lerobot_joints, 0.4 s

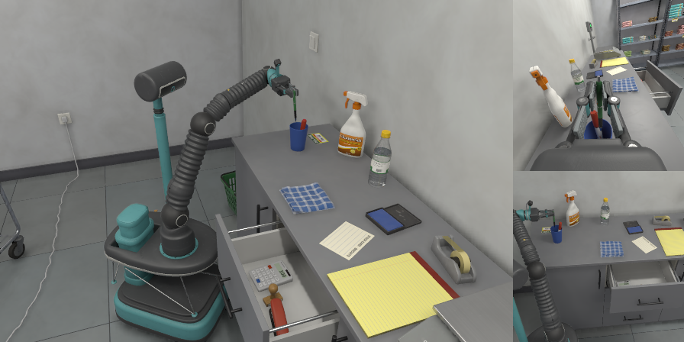R joints -60 20 56 -93 107 -97, 488 298 1111, 68 -73 -2, -72 -68 -13, 11. Torso joints 141. Camera 858 -1201 1675, -28 81 -52, 94 33 0
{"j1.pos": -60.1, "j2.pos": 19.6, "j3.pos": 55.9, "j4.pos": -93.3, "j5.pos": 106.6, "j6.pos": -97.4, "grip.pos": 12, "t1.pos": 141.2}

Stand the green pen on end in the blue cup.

{"j1.pos": -60.1, "j2.pos": 16.5, "j3.pos": 70.0, "j4.pos": -89.7, "j5.pos": 106.4, "j6.pos": -86.2, "grip.pos": 0, "t1.pos": 141.2}
